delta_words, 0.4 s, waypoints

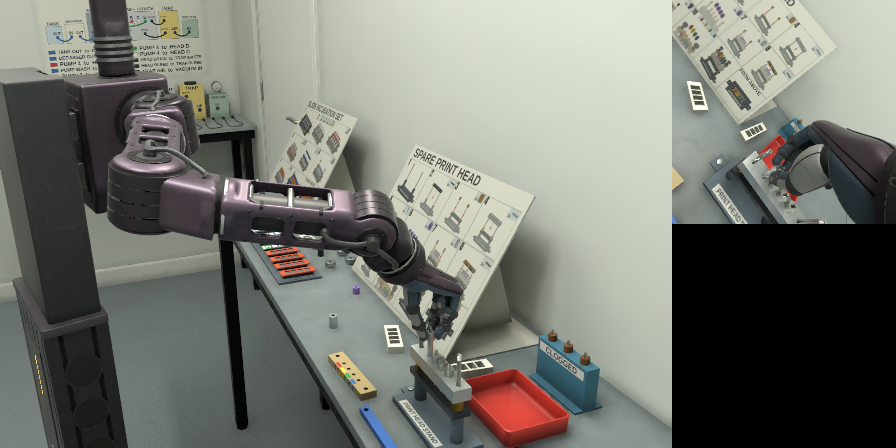R 115 427 787, 4 100 -4, 85 -1 52, 5, tips 13 30 105, 20 47 105, 5 47 105, -9 36 47, -19 35 43. Base. Camera 559, -1 33 95, 100 3 0

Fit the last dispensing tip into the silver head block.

R down 25 tipaway 1 close 5t500510497i499497499m500492496r500500500l500500500 B500500500
